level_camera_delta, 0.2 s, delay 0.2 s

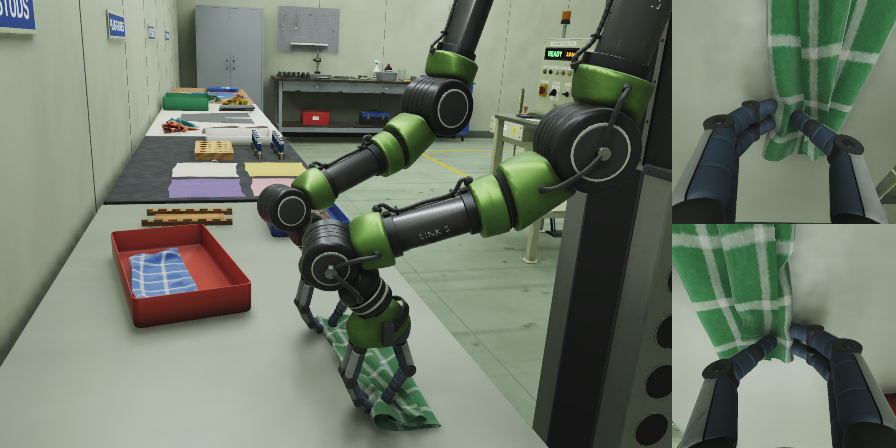R -3 478 982, 4 100 2, -93 4 -36, 13, tips 0 -16 145, 12 14 147, -12 14 147. L 77 478 743, 3 100 1, 97 -3 26, 15, tips 0 16 146, 12 -16 147, -12 -16 147. Base. Camera 1316, 1 29 96, 100 -4 0

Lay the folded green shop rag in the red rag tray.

R506502503500500500489t500504501i500492500m500492500 L506501502500500500485t500492500i500509500m500509500 B500500500
